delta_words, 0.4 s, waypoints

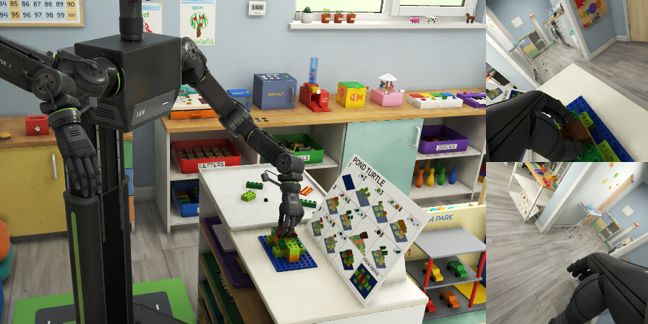R -301 489 992, -1 100 0, 63 1 -78, 81, tips 13 -10 103, 18 89 104, 3 90 105, -11 90 102, -24 88 86. L 165 836 1417, -17 98 -4, -26 0 97, 27, tips 13 -19 105, 20 -58 106, 5 -58 105, -9 -36 47, -18 -35 42. Base. Camera 910, 2 40 92, 100 -5 0

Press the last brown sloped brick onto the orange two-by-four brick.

R right 0t500500500 L up 2 tipaway 0 close 16t501483496i499509497m500509497r500501501l501501501 B500500499
